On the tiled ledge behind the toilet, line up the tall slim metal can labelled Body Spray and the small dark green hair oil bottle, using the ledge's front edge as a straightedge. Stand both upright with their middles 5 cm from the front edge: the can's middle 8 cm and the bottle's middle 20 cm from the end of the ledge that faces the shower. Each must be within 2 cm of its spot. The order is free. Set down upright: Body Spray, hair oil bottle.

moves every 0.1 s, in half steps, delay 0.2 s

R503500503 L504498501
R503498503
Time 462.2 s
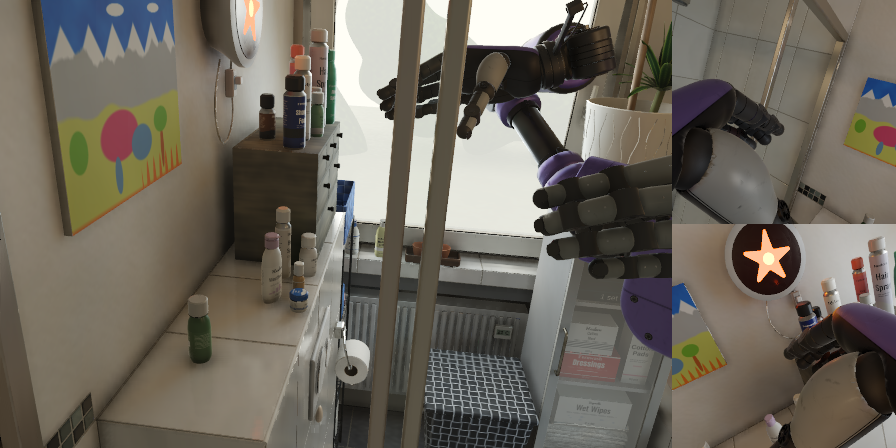C522 R546544519431554451435484574168t526482716i537682718m507683719r478684713l451681680e623546645 L577557411420544541558539571168t526518716i537318718m507317719r478316713l451319680e677600308

Ri501500500m501500500r500482502l500496502
Ri503500500m502500500r501428488l503461511
Ri504500500m503500500r503398448l510407492
Rm503500500r504415407l513395443
Rr503462421l509435421
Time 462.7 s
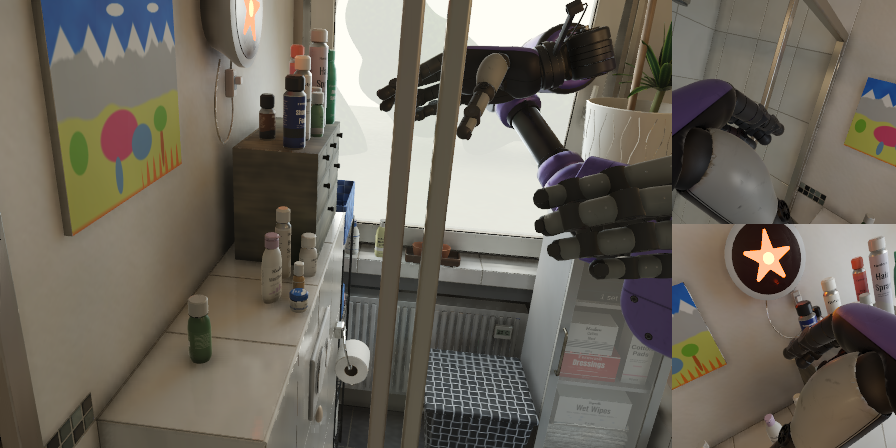C522 R546544519431554451435484574168t526482716i539682718m508683719r478631709l453654689e623546645 L577557411420544541558539571168t526518716i537318718m507317719r478316713l451319680e677600308

Rr502493459l502483439
Rl500501478
Rt500501500i501498501m500499500r501500497l501502491
R491504495t500509502i501488501m500491500r500501498l501502495
R473514486502498499500t500514502i500485501m500488500
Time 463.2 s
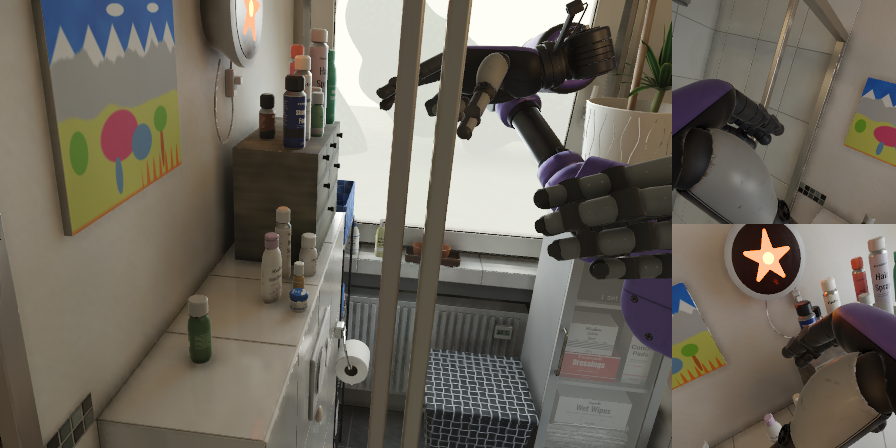C522 R546544519431554451435484575168t526481716i541682718m511683719r483570617l462567609e623546645 L577557411420544541558539571168t526518716i537318718m507317719r478316713l451319680e677600308

R455526475503498497500t500514501i500489500m500488500
R440532468504498495500i500490499m500488500
R431536464505496495500i500489500m500488500
R426540460506496493500i500489500m500488500 L503498503
R422542459506496493500t500503498i500488500m500488500
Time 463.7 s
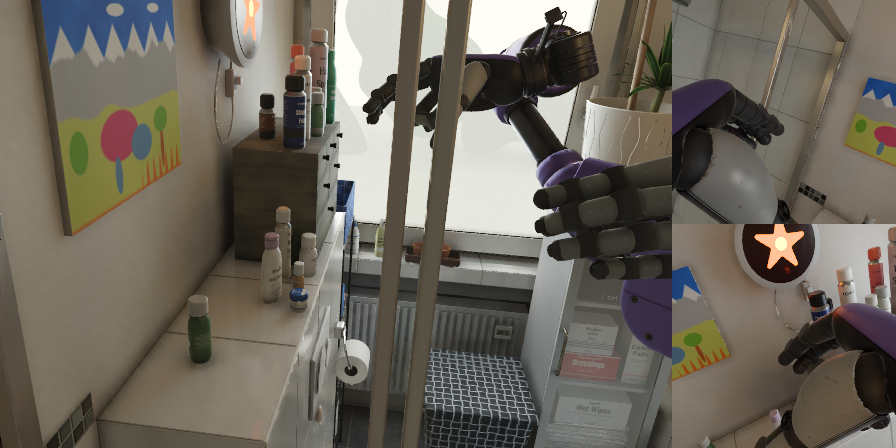C522 R534551513434558452433484573139t526499721i541662719m511666719r483571615l463569605e619543642 L577557411420544541558539571168t526518716i537318718m507317719r478316713l451319680e677600308

R421544457506494493500t500510500i500489500m500488500
R421544457506494493500t500512500i500488500m500488500
R421546457506494493500t500511500i500488500m500488500
R421546455506494493500t500511500i500488500m500488500
R423546455506494493500t500511500i500488500m500488500
